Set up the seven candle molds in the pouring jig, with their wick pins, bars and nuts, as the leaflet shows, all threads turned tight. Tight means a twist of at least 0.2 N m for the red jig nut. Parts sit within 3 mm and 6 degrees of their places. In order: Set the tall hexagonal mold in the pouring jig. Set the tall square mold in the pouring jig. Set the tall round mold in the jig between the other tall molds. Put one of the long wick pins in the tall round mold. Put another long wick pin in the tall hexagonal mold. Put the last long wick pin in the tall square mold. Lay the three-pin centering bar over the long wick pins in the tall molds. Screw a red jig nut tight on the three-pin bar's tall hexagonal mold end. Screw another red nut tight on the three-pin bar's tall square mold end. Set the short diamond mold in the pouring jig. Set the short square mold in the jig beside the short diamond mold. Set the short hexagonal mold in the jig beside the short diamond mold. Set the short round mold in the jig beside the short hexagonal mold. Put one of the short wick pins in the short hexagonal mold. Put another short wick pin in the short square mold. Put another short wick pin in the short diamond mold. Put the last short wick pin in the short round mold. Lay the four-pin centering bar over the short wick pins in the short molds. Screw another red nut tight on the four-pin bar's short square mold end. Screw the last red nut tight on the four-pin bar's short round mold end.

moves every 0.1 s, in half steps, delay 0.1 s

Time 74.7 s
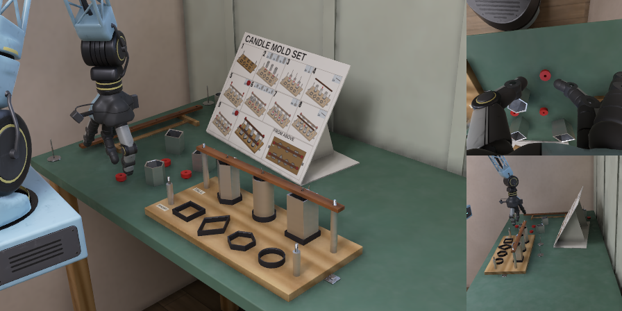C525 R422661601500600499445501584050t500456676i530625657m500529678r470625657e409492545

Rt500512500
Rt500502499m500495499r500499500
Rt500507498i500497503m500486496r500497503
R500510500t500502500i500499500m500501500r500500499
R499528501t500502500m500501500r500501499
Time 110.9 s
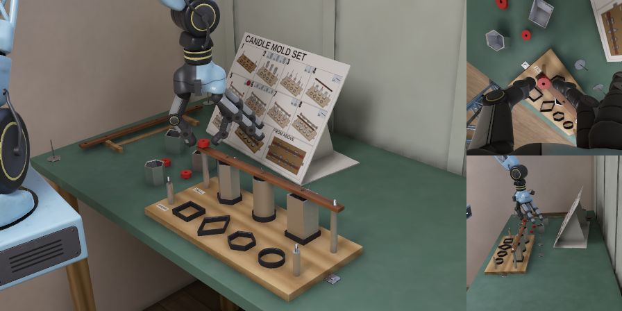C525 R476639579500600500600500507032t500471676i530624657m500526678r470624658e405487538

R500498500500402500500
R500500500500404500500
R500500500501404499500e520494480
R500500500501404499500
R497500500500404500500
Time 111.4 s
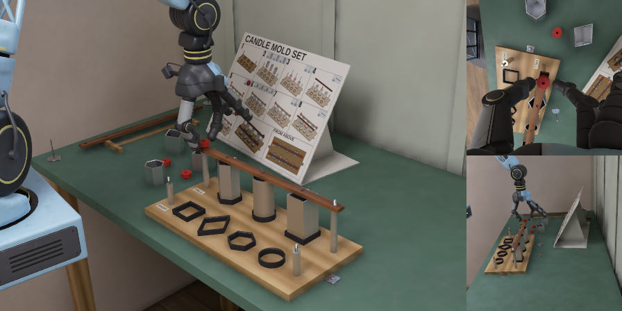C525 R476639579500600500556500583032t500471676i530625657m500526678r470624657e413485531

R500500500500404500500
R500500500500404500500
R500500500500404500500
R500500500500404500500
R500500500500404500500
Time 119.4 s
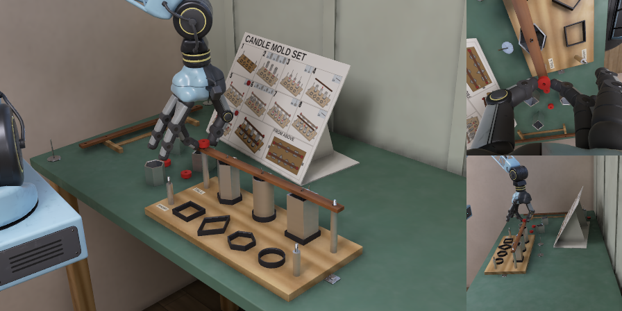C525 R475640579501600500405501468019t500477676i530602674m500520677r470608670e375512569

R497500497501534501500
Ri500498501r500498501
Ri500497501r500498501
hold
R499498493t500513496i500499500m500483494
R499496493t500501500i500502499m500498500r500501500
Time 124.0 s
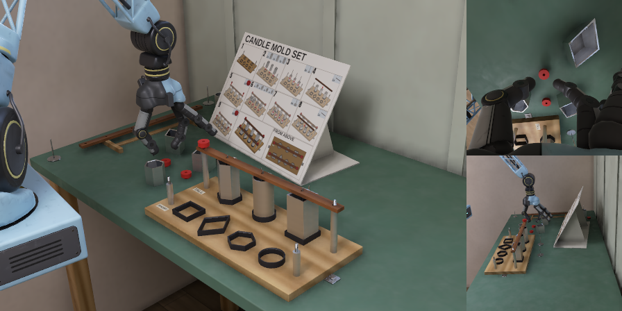C525 R448661619500600500585500552034t500470676i530624657m500528678r470624657e398504562

hold
hold
hold
R500518500
R499538499e503522523
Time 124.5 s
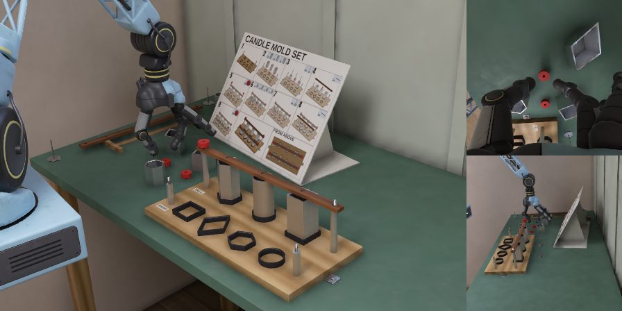C525 R448661620500600500584500554034t500470676i530624657m500528678r470624657e398504563

R499548499
R500544500
R501526499
hold
hold
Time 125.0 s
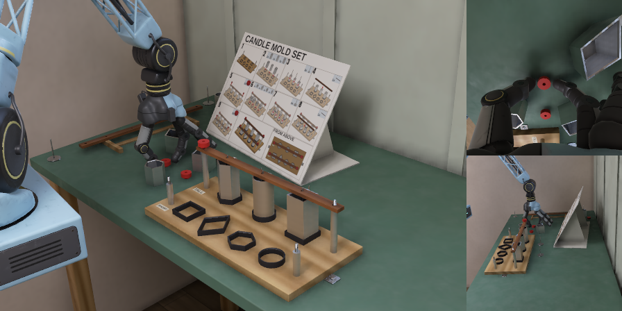C525 R448670619500600499584501554033t500471676i530624657m500527678r470624657e400509568

R500500500
R500498500
R500496500
hold
R501498499
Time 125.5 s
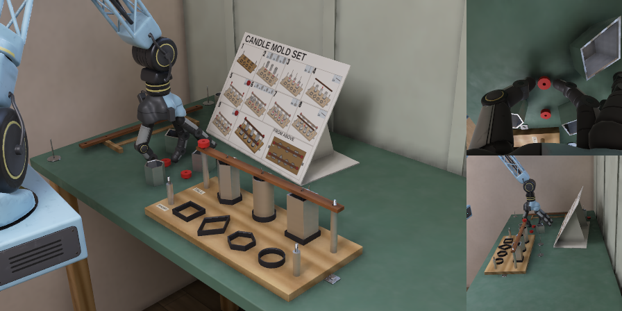C525 R448670619500600500584500554034t500471676i530624657m500528678r470624657e400509567

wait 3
Rt500503500m500497500
Rt500505500m500495500
Rm500495500
Rt500505500m500495500
Rt500505500m500495500
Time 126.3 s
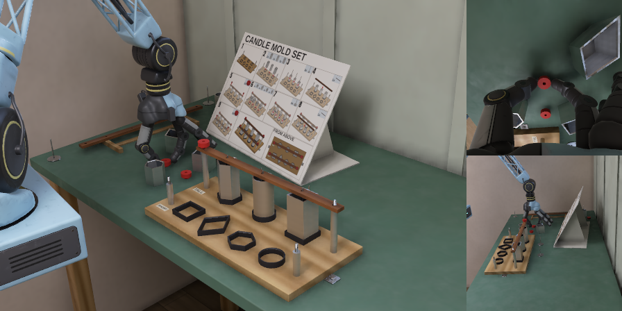C525 R448670619500600500584500554025t500475676i530624657m500523678r470624657e400509567

Rt500502500i500500501m500497499
Rt500504498i500497503m500491497r500495504
Rt500508496i500493506m500486494r500493506
Ri500493506m500486495r500492506
Rt500510497i500492506m500486495r500492506
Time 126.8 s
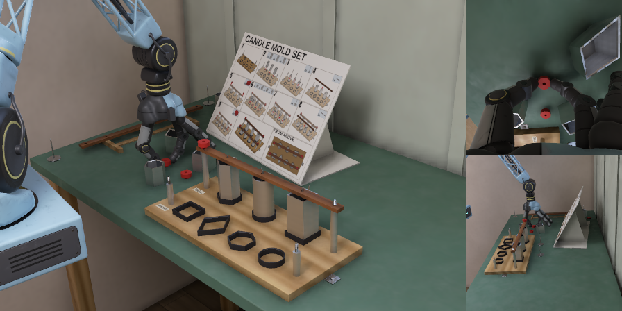C525 R448670619500600500584500554021t500476675i530620661m500521677r470619661e400509567

Ri500492506r500492506
Ri500492506r500492505
Ri500492505r500492505
R503486497t500513495i500492505m500479492r500492505
R506462492500496500500t500515495i500492505m500476491r500492505
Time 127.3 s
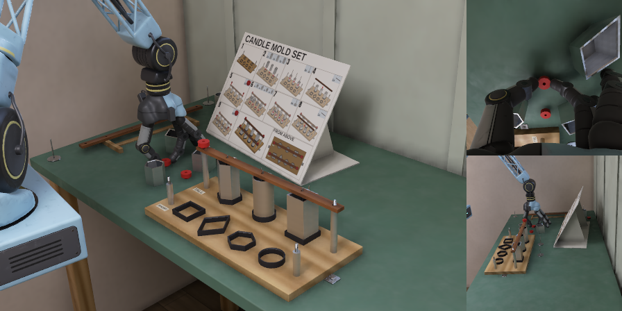C525 R448670619500600500584500554021t500477675i530608669m500521677r470607670e400509567

R519438476500488500500t500515494i500492505m500476490r500492505
R536422454500478500500i500493504r500493503
R553414434500470500500i500496502
R560412424500464500500r500497501
R562414423500462500500i500498501r500498501e524446418
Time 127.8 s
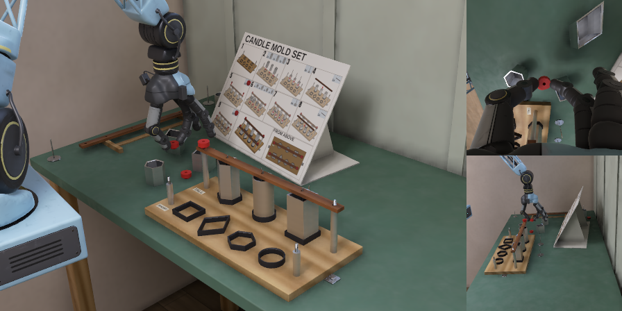C525 R457651609500600500573500568020t500477675i530599675m500520677r470596675e403497554

R562416423497462500500
R563420422497462500500
R566426419497460500500
R570444412499458499500
R576470406499454499500
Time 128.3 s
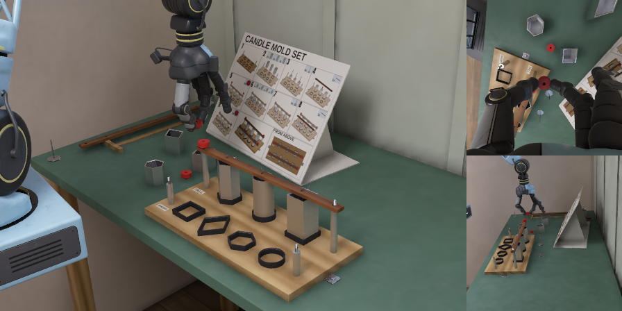C525 R473631588500600501544499590020t500477675i530597676m500520677r470595676e409484532

R582490401497452500500
R583500399497450500500
R582504398499450499500e540498469
R582504398499452499500e540500472
R580504399499452499500e543502472
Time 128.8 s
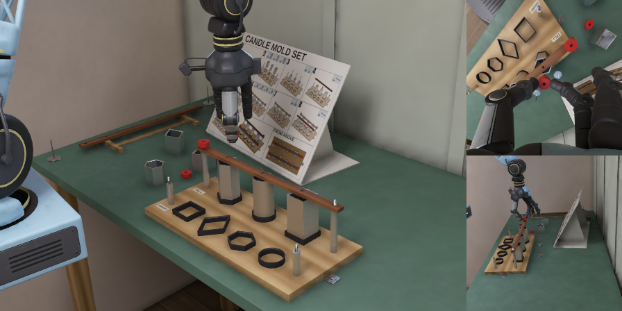C525 R494629561500600500501500600020t500477675i530597676m500520677r470595676e419481519

R582504398499450499500e547504471
R582504398499450499500e548506472
R582504398499450499500e550508471
R582504401499452499500e551510470
R580502399499452499500e553512468
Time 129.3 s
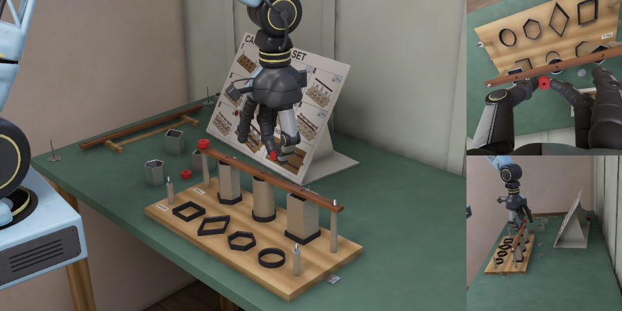C525 R515630535500600500457500590020t500477675i530597676m500520677r470595676e432482511

R580504399499452499500e554514467
R579504401500452500500e556516465
R568504415500458500500
R552504436500468497500
R530502462500480497500
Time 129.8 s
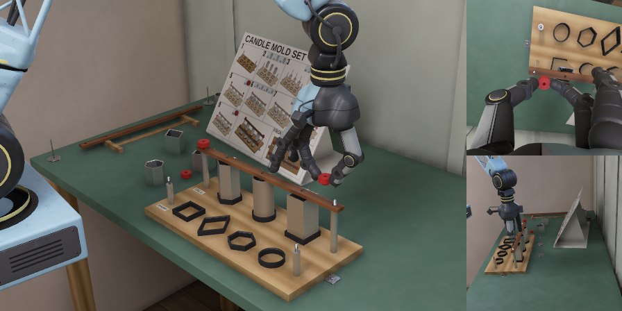C525 R535631510499600501424499565020t500477675i530597676m500520677r470595676e447486502

R512500483499492499500
R503500497
hold
hold
R500514500
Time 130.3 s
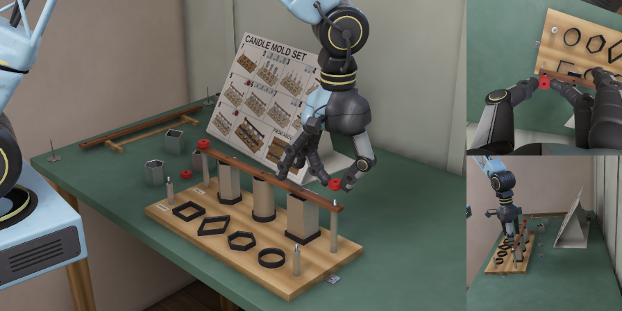C525 R538631507500600500421500561020t500477675i530597676m500520677r470595676e449487500

R500528503
R500536503
R499532501
R497520500
hold
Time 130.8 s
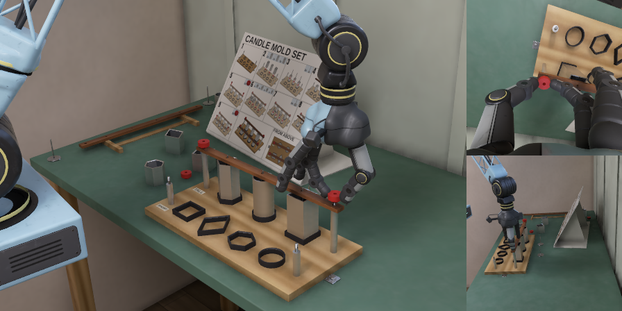C525 R537638507500600500421500561020t500477675i530597676m500520677r470595676e453489501

R500500500
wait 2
R500504500
R500508500
R500508500
hold
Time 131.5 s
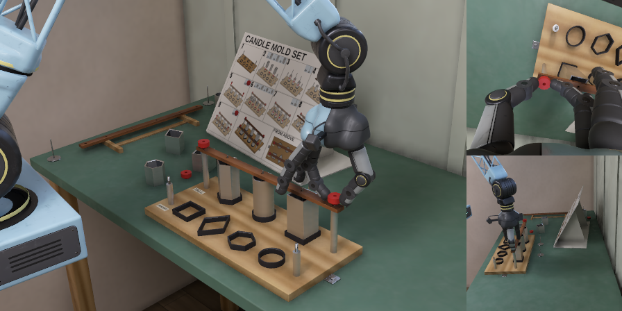C525 R538639507500600500421500561019t500477675i530597676m500520677r470595676e454490501

hold
R500506500500540500500
R500506500501578501500t500514495i500499500m500478491e497508534
R500506500501596501500
R500506500500598500500
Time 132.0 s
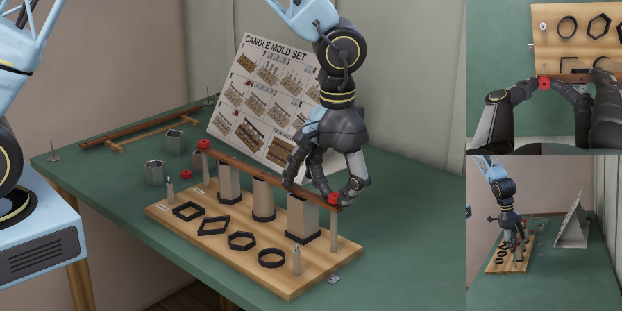C525 R538639507500600501447499585019t500478675i530596676m500520677r470595676e453490504

R500506500499600501500i500498500
R501506501499602501500
R501506501500602500500e497512548
R500506500500602500500
R501506501501602501500
